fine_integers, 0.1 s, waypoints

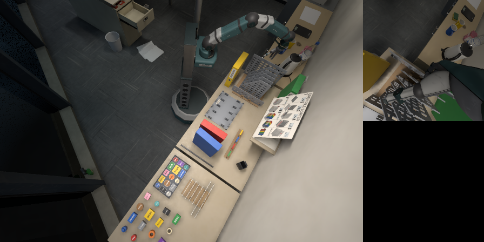R 619 1 1123, -38 -48 -79, 47 63 -61, 71, tips 65 -12 113, 23 72 101, 5 74 106. Base. Camera -101 -1117 2286, -1 37 -93, 100 9 3
61945,135,112307,-8886,-26315,8925,7059,6486,-1247,11315,2259,7192,10073,455,7432,10638,0,0,0

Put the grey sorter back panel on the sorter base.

65150,102,111557,-6696,-27596,9236,7050,5234,-1349,11811,2258,7186,10079,453,7427,10644,-1,0,1
